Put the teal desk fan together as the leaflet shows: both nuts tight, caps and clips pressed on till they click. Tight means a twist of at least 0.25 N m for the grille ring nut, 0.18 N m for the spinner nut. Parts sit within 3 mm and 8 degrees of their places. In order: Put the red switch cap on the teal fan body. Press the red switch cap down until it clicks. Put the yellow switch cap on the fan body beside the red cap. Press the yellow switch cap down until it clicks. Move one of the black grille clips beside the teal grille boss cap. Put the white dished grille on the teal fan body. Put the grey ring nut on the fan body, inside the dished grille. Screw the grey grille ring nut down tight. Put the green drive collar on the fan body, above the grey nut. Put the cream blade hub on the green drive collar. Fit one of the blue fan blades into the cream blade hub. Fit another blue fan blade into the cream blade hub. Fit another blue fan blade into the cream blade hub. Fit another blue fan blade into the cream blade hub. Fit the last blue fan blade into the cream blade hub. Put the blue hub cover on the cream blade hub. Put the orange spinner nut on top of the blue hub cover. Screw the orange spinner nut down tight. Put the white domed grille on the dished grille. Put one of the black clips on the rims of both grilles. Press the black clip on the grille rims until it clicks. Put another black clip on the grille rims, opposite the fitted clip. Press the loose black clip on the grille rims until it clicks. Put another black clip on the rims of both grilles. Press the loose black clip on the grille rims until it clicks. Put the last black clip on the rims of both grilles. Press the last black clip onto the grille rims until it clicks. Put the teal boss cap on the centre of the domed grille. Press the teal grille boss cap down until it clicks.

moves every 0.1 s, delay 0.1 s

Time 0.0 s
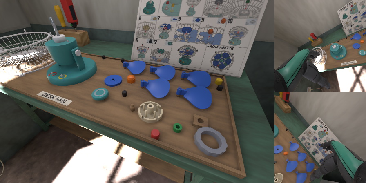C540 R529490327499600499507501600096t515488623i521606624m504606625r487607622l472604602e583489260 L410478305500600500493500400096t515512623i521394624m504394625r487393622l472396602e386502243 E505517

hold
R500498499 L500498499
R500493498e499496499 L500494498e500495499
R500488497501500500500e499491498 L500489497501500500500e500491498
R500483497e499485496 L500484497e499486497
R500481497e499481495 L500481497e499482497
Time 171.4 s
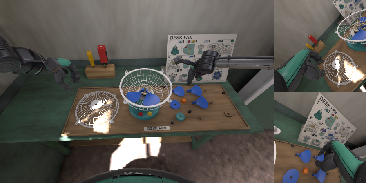C549 R572619366503600500526499596007t515531624i515563626m506544575r490540566l479539559e612534282 L437587331500600500479500402023t515472624i524434625m507435626r490460566l479461560e374537243 E500549

R527541516499482502500e498521502
R522532514500486502500e497519503
R516522510500490501500
R508512505
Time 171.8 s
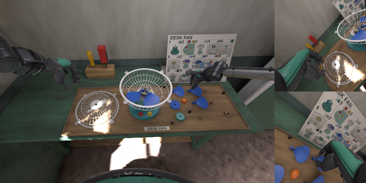C550 R583633372500600500504500600007t515531624i515563626m506544575r490540566l479539559e611540283 L437587331500600500479500402023t515472624i524434625m507435626r490460566l479461560e374538243 E500549

R502503502501498500500
hold
hold
R499506501
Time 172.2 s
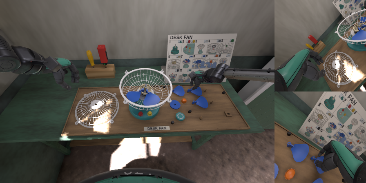C550 R584635373501600500500500600007t515531624i515563626m506544575r490540566l479539559e611540283 L437587331500600500479500402023t515472624i524434625m507435626r490460566l479461560e374537243 E500549

R499513501500501500500t500502500i500496500
R499517500t500504500i500494500
R499515499t500504500i501494500
Rt500504500i501493500
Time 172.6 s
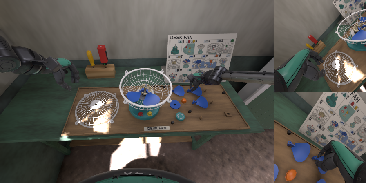C550 R584640373501600500501500600003t515533624i516559626m506544575r490540566l479539559e609544285 L437587331500600500479500402023t515472624i524434625m507435626r490460566l479461560e374537243 E500549

R500502500t500504500i501494499
R500500500t500504500i500497499
Rt500502500i500499499
Rt500503499i501493498m500500499
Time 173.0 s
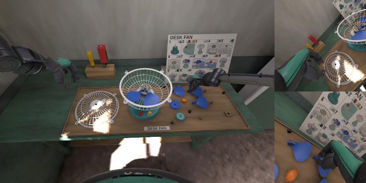C550 R584641373501600500501500600000t515537624i516555626m506544575r490540566l479539559e609544285 L437587331500600500479500402023t515472624i524434625m507435626r490460566l479461560e374537243 E500549

Ri501491498m500500497r500500498l500500498
R499498500r500500497
R499488499t500504499m500500497l501500497
R498476499t501505498i502492497m500500497r500500497
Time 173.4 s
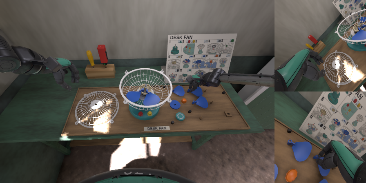C550 R584641373501600500501500600000t515537624i516554626m506544572r490540564l479539558e610543284 L437587331500600500479500402023t515472624i524434625m507435626r490460566l479461560e374537243 E500549

R492463496t501507498i502490497m500500497r500500497l501501497e509481493
R484457493t501506498i501493498m500500497e510478490
R475454489500500499500t500505498i500495498m500500497r500501498e509478490
R469455487t501506498i501494498m500500497l500501499
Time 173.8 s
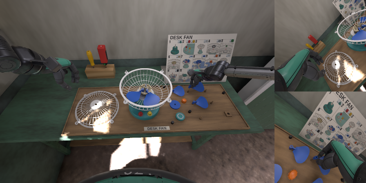C549 R579626372501600501501499600000t515537624i517552626m506544568r491540561l479540555e614536281 L437587331500600500479500402023t515472624i524434625m507435626r490460566l479461560e374537243 E500549

R464456486499499499500t501509497i501494497m500500497r499501498l500501498
R462459485499499499500t502511497r499501498
R460461484t502513496i501493497m500501498r499501498l500500498
R458463484500500499500t502514496m500501498r500501498l500501498e493485506
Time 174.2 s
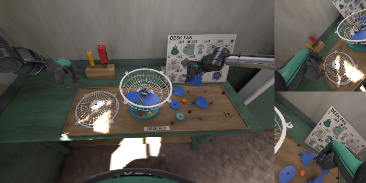C549 R565609365502600501500499600000t515536624i517550625m506544565r490541558l479541553e615530279 L437587331500600500479500402023t515472624i524434625m507435626r490460566l479461560e374538243 E500549

R456466483t502512496e490484510
R453470482499499499500r500501498l500501499e487485513
R451476481499499499500r500501499e482486517
R449483480e478488520
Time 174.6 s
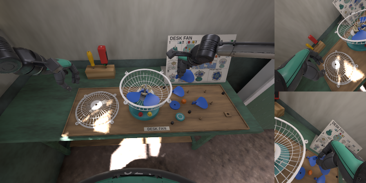C549 R546597358503600500499500600000t515536624i517550625m506545563r490542556l478542551e610525284 L437588331500600500479500402023t515472624i524434625m507435626r490460566l479461560e374538243 E500549

R448491479500500499500e473491523
R448497479500499499500
R455506482
R465512486
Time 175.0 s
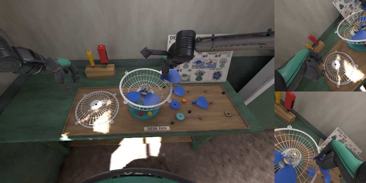C550 R526593350505600501499499600000t515536624i517550625m506545563r490542556l478542551e599522293 L437587331500600500479500402023t515472624i524434625m507435626r490460566l479461560e374538243 E500549

R480517492
R492517497t502509498i500497499
R499512499t502506498i500499499m500500501r500500501l500499501
R501504500500500500500t502507498m500499502r500500502l500499502e497497501
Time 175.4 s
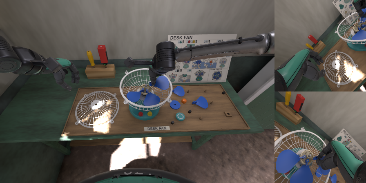C550 R518599347505600500499500600000t515535624i517550625m506545563r490542556l478542551e594525296 L437587331500600500479500402023t515472624i524434625m507435626r490460566l479461560e374538243 E500549

Rm500499503e499496500
Rr500500502
hold
R500500500
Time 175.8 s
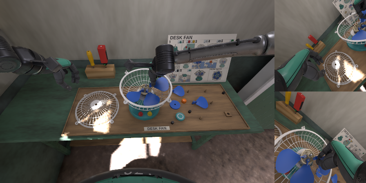C549 R519600347505600500499500600000t515535624i517550625m506544566r490542559l478541553e594524296 L437587331500600500479500402023t515472624i524434625m507435626r490460566l479461560e374538243 E500549

R499502500500500502500
R499504501500501503500
R499505502499502504500
R499505502499502504500
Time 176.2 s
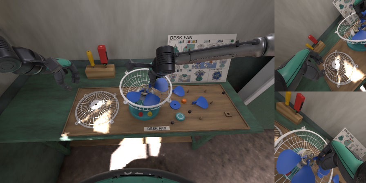C549 R518601347501600500500500600000t515535624i517550625m506544566r490542559l478541553e594525296 L437587331500600500479500402023t515472624i524434625m507435626r490460566l479461560e374538243 E500549

R499505501
R500506500
R500506500
R500506500
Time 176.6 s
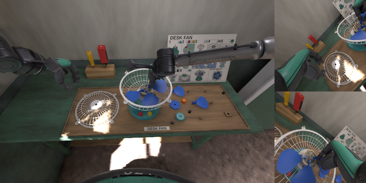C550 R518604347499600499501501600000t515535624i517550625m506544566r490542559l478541553e594527296 L437587331500600500479500402023t515472624i524434625m507435626r490460566l479461560e374538243 E500549

R500506500
R500506500m500500501l501499501
R500505500
hold
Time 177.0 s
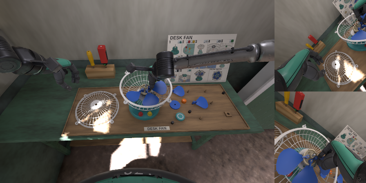C550 R518606347499600499501501600000t515535624i517550625m506544567r490542559l479540554e594528297 L437587331500600500479500402023t515472624i524434625m507435626r490460566l479461560e374538243 E500549

hold
hold
R500500496501517500500
R500500492501534500500e477504513
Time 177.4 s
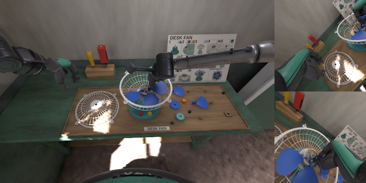C549 R518606347499600499509501600000t515535624i517550625m506544567r490542559l479540554e593529298 L437587331500600500479500402023t515472624i524434625m507435626r490460566l479461560e374538243 E500549

R498500489500542500500t502508497r500499500e468504516
R497499490500543500500t502510497m500500499l500501500e467505515
R496498490500543500500t502511497i501497499m500500498r499500499l500501499e464509514
R495501490500543500500t502512496i501496498m500500497r499501498l500501498e466515512
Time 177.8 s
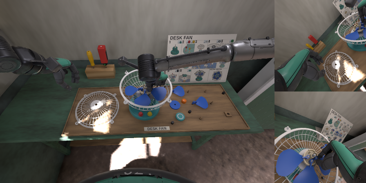C549 R517606343498600500563501578000t515536624i517550625m506544566r490542559l479541553e580531303 L437587331500600500479500402023t515472624i524434625m507435626r490460566l479461560e375538243 E500549

R493500491500543500500t502513496i501494498e465515510
R493500493500541499500t503514495i501493497m500501498r500501498e464503508
R495499495499527499500t502513496l500501499e474496505
R498499498t502512496e489497502
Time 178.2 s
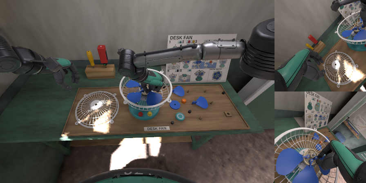C550 R515606340499600501593500536000t515536624i517550625m506545563r490543557l478541552e568534306 L437587331500600500479500402023t515472624i524434625m507435626r490460566l479461560e375538243 E500549

hold
R501500500500500500500t502509498i500497499r500500499
Rt501505499i500499500
Rt500502499r500501500
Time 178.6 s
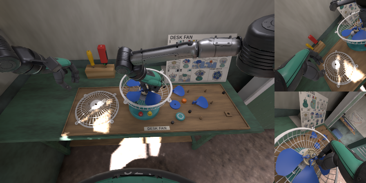C550 R514606340499600500594500534000t515536624i517550625m506545563r490543556l478542551e567533306 L437587331500600500479500402023t515472624i524434625m507435626r490460566l479461560e374537243 E500549

Rt500500499i501500500r500500501
Rt500499500i500501500
Rt501498500
R500499500t500498500i499503501
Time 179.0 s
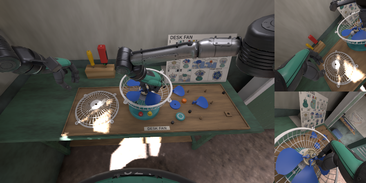C550 R515606340499600500594500534000t515533624i517550625m506545563r490543557l478542551e567533306 L437587331500600500479500402023t515472624i524434625m507435626r490460566l479461560e374537243 E500549

Rt500495500i499509502m500500502r500499501l500499501
Rt500493500i498518501m500499505r500500503l500500503
Rt500496500i497518500m500500506r500498506l500499504
Rt500501500i498514497m500500506r500499504l501498506
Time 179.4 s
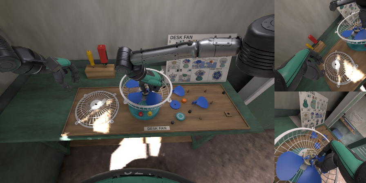C550 R514606340499600500594500534010t515527624i516561626m506544568r490542560l478542554e567533306 L437587331500600500479500402023t515472624i524434625m507435626r490460566l479461560e375537243 E500549

Rt500504500i498510498m500501503r500500503l501498504
Rt500505500i500497500m500500502r500500502l500500502
R500498500i501493501m500500502r500500502l500500502
R500489500i501492501r500500502e501488499
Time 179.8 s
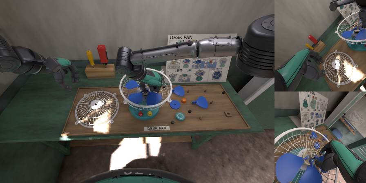C550 R514606340499600500594500534008t515532624i515566625m506545571r490541564l478540558e567533306 L437587331500600500479500402023t515472624i524434625m507435626r490460566l479461560e374537243 E500549

R501480500i500499500m500499503r500499502l501499502e500480499
R505476500500497500500t500499500i500499500m500500501e507476497
R511481500500494500500m500499501
R525481502500489500500
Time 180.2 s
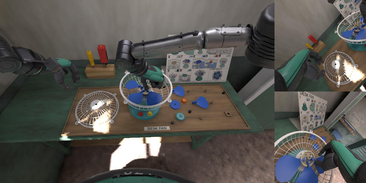C549 R516598340499600501592501538006t515532624i515563625m506544573r490540566l479539560e570526305 L437587331500600500479500402023t515472624i524434625m507435626r490460566l479461560e375538243 E500549

R540487503500484500500t500499500
R552493504499480500500
R557500504499478499500e558492472
R557507505500477499500e558496466
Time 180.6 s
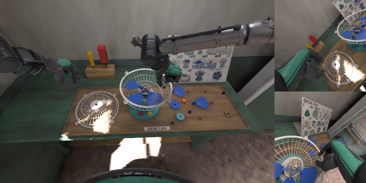C550 R535595342499600500579501561007t515531624i516562625m506543574r490540566l479539560e591521297 L437587331500600500479500402023t515472624i524434625m507435626r490460566l479461560e374538243 E500549

R555513505500477500500e554502462
R552521506500478500500
R549527506500478499500
R545533507500477499500
